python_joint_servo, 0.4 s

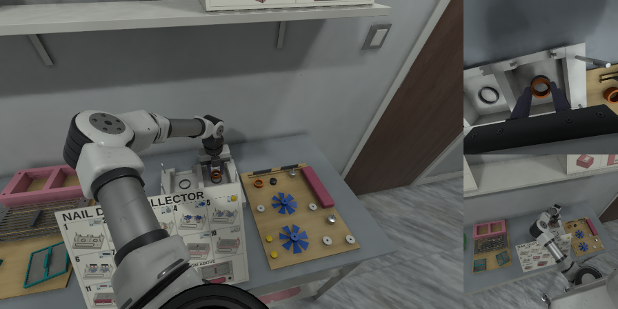R joints -29 106 122 88 70 60 131, 796 -71 48, 0 0 -100, 1 -100 0, 37. Torso joints 678. Base. Camera 250 -18 673, 70 -15 -70, -21 -98 0
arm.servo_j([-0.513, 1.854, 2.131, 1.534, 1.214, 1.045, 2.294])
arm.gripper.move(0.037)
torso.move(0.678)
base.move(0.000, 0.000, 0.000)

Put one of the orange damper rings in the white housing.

arm.servo_j([-0.530, 1.849, 2.126, 1.539, 1.199, 1.028, 2.314])
arm.gripper.move(0.028)
